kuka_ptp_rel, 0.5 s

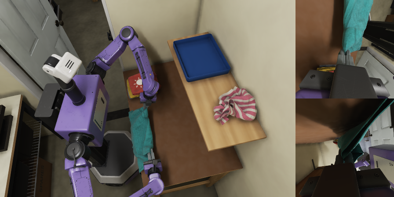R joints 91 74 64 109 -1 -71 94, 398 -174 88, -19 91 -36, -98 -20 0, 7. L joints 124 39 58 121 -33 -85 10, 361 108 126, -23 -6 -97, -96 -15 24, 5. Torso joints 720. Base. Camera 490 -502 1223, -9 52 -85, 100 4 -8

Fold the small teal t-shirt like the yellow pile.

R: PTP_REL {A1 -2.26, A2 -8.10, A3 2.12, A4 -8.52, A5 0.05, A6 2.28, A7 0.13}
R: GRIP(7.1)
L: PTP_REL {A1 -2.97, A2 -2.05, A3 -1.67, A4 -6.84, A5 -10.22, A6 3.14, A7 -5.68}
L: GRIP(6.4)
